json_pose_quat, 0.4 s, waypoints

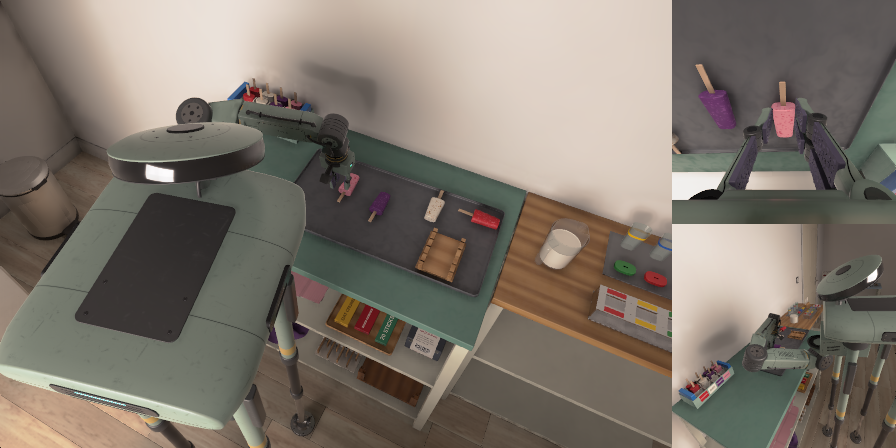R 570 -180 88, 22 -6 -97, 26 97 0, 28. Base. Camera -370 -362 1124, 60 12 -79, 22 -98 2
{"arm": {"position": [0.570, -0.180, 0.088], "rotation": [0.113, 0.128, 0.985, -0.013], "gripper": 0.028}, "base": [0.000, 0.000, 0.000]}

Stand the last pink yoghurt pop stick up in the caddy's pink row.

{"arm": {"position": [0.567, -0.181, 0.071], "rotation": [0.113, 0.108, 0.988, -0.011]}}
